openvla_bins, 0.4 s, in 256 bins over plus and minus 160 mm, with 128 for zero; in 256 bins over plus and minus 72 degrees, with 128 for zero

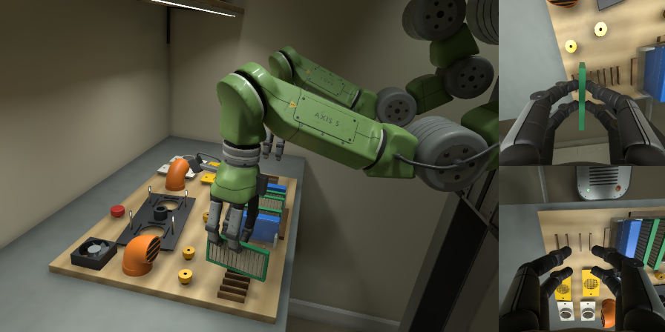R 72 -40 984, -10 92 38, -20 36 -91, 29, tips 18 -22 146, 18 23 147, -18 23 147, -18 -23 146. L -31 128 582, -12 92 38, 40 -31 86, 5, tips 18 10 147, 18 -10 147, -18 -10 146, -18 11 146. Base. Camera 473, 10 -92 -39

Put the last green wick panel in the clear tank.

128 128 128 128 128 128 58 128 128 128 128 128 128 128 128 128 128 128 128 137 95 159 121 188 154 0 128 128 128 128 128 128 128 128 128 128 128 128 128 128 128
